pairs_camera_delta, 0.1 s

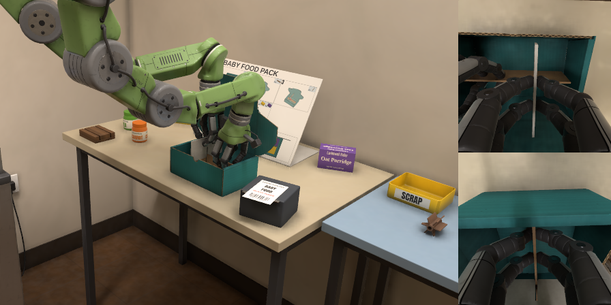R -9 36 1437, -23 82 52, -69 24 -69, 0, tips 18 -7 146, 18 7 146, -18 8 146, -18 -7 146. L -64 -37 1468, -6 93 37, -73 -29 62, 0, tips 18 7 146, 18 -7 146, -18 -7 146, -18 7 147. Base. Camera 1427, 5 -93 -37

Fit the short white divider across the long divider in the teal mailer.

R: position x=+0 y=+0 z=+0 rotation rx=-0.1 ry=+0.0 rz=-0.1 thumb thumb_x=+0 thumb_y=+9 thumb_z=-4 index index_x=+0 index_y=-13 index_z=-7 middle middle_x=+0 middle_y=-11 middle_z=-5 ring ring_x=+0 ring_y=+13 ring_z=-7 | L: position x=+0 y=+12 z=+5 rotation rx=+0.1 ry=+0.0 rz=-0.1 thumb thumb_x=+0 thumb_y=-8 thumb_z=-4 index index_x=+0 index_y=+13 index_z=-7 middle middle_x=+0 middle_y=+13 middle_z=-6 ring ring_x=+0 ring_y=-12 ring_z=-5 | base forward=+0 left=+0 turn_left=+0.0
